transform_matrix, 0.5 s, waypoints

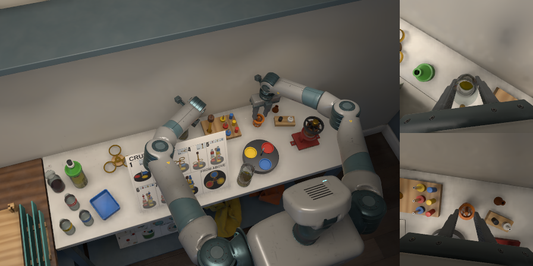R 730 -252 77, -1 0 -100, -1 -100 0, 46. L 774 124 62, 20 16 -97, 64 -77 0, 55. Base. Camera -111 404 1678, 45 -19 -87, -31 -95 4
right matrix: 1.000 -0.010 -0.006 0.730 -0.010 -1.000 0.002 -0.252 -0.006 -0.002 -1.000 0.077; gripper: 0.046
left matrix: 0.744 0.638 0.201 0.774 0.616 -0.770 0.164 0.124 0.259 0.002 -0.966 0.062; gripper: 0.055
base: 0.000 0.000 0.000

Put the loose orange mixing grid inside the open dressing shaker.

right matrix: 1.000 -0.010 -0.002 0.730 -0.010 -1.000 0.002 -0.252 -0.002 -0.002 -1.000 0.061
left matrix: 0.744 0.638 0.201 0.773 0.616 -0.770 0.164 0.124 0.259 0.002 -0.966 0.062; gripper: 0.045
